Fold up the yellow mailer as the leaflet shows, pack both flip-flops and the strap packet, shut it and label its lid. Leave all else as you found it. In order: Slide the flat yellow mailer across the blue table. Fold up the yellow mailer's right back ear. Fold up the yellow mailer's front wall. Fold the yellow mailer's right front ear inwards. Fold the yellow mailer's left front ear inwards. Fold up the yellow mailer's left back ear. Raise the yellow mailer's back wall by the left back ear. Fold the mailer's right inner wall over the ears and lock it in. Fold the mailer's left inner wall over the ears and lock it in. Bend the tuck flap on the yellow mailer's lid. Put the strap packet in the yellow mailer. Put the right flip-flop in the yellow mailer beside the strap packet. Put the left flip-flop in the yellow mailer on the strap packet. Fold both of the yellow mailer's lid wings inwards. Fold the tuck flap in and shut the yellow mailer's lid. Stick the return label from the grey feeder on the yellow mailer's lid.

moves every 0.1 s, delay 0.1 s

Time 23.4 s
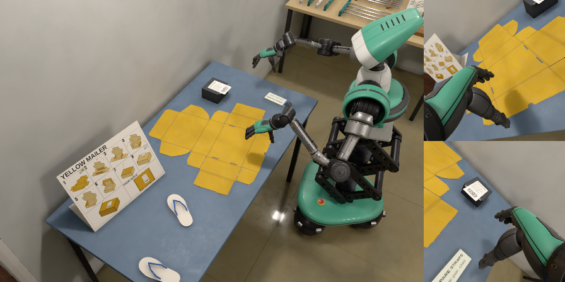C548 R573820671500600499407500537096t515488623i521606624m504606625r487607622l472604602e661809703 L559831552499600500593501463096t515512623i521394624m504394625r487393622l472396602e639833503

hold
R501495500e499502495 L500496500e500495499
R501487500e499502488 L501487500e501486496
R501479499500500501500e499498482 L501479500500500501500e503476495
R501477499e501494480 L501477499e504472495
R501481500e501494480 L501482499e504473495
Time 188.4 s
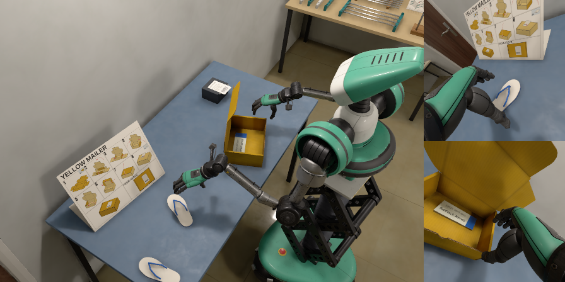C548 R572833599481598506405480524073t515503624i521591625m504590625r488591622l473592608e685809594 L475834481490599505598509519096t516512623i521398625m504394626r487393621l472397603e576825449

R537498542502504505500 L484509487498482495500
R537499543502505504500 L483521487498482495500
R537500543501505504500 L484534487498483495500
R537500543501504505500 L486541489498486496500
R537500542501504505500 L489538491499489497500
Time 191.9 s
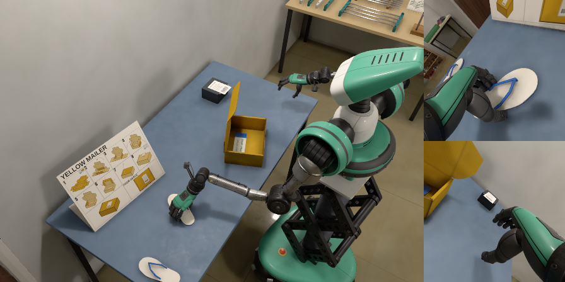C548 R601832636468594513413465534073t515503624i521591625m504590625r487591622l473592608e718779598 L467865473498600501583501556062t515494624i521416625m504417625r487418621l473410609e571824460

Lt500486500i500508500m500504500
Lt500486499i500510499m500507499r500502500
Li500510499m500508499r500503500
Lt500487499i500510499
Lt500486499
Lt500485499i500509499m500507499r500502500e498499496
L499500500e493496482
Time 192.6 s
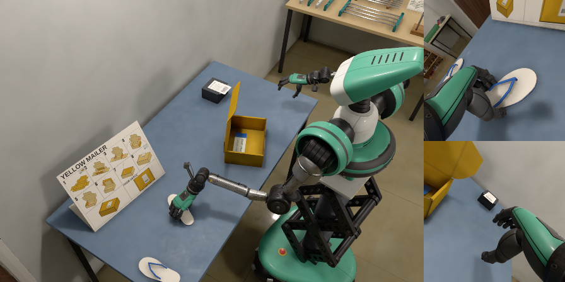C548 R601832636468594513413465534073t515503624i521591625m504590625r487591622l473592608e718779598 L467865473498600501583501556055t515490624i521419625m504420625r487421621l472410609e570824459

Le488491469
Le484487464
L499499499e483483464
L499499499500500501500i500507500r500502500e481480467
Le480477470
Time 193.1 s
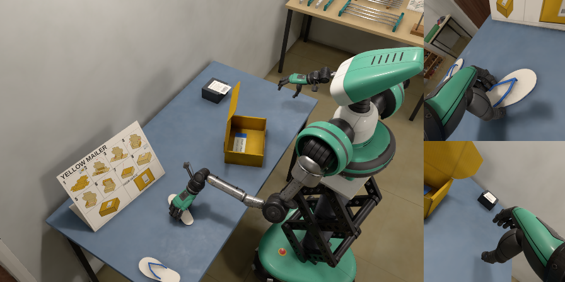C548 R601832636468594513413465534073t515503624i521591625m504590625r487591622l473592608e718779598 L467866473498600501583501556053t515489624i521421625m504422625r487422622l472410609e563817442

L499499500t501485498i500508499m500506499e479475473
Le478473476
L499499501e478471480
Le479470484
Lt500486499m500506499r500502500e480470488
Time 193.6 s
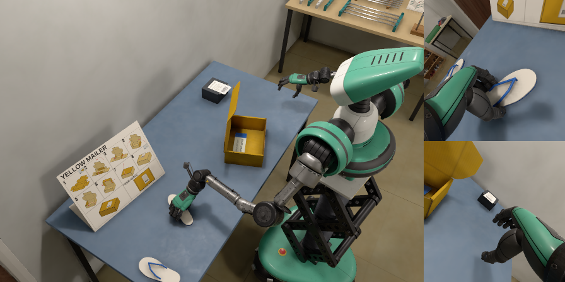C548 R601832636468594513413465534073t515503624i521591625m504590625r487591622l473592608e718779598 L467866473498600500583502556051t515488624i521422625m504423625r487423622l472410609e552803430

Le486478492
hold
hold
R500499500
hold
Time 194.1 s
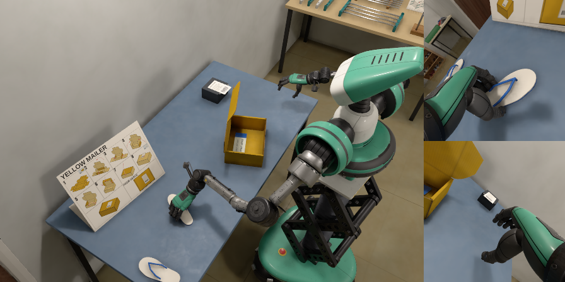C548 R601832636468594513413465534073t515503624i521591625m504590625r487591622l473592608e718779598 L467866473498600501583501556050t515488624i521422625m504423625r487424622l472410609e548797428

L500499500
L500491500
L500481500
L501471500500501500500
L504465501500502500500
L516463503500507500500e498472478
